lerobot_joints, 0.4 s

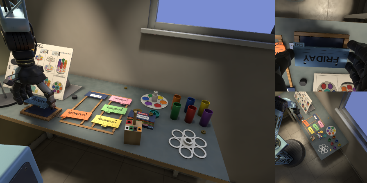R joints -8 43 15 116 -28 23 -32, 610 200 872, 2 1 -100, 24 97 1, 126, tips 0 -75 176, 30 69 179, 0 74 178, -30 74 178. Torso joints 581. Camera 55 -239 1268, 88 -4 -48, 1 -100 9
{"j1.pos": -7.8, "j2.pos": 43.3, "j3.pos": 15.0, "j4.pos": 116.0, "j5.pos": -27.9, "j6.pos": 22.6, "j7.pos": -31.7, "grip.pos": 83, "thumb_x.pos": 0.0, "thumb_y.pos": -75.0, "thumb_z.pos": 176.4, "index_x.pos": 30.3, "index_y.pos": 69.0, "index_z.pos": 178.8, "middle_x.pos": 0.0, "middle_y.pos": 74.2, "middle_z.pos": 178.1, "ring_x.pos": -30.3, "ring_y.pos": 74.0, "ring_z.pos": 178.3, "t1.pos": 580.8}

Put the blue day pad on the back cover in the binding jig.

{"j1.pos": -9.2, "j2.pos": 45.7, "j3.pos": 13.3, "j4.pos": 115.4, "j5.pos": -28.9, "j6.pos": 20.7, "j7.pos": -30.7, "grip.pos": 73, "thumb_x.pos": 0.0, "thumb_y.pos": -68.9, "thumb_z.pos": 177.6, "index_x.pos": 30.3, "index_y.pos": 68.9, "index_z.pos": 178.8, "middle_x.pos": 0.0, "middle_y.pos": 69.0, "middle_z.pos": 179.0, "ring_x.pos": -30.3, "ring_y.pos": 69.0, "ring_z.pos": 179.2, "t1.pos": 580.8}
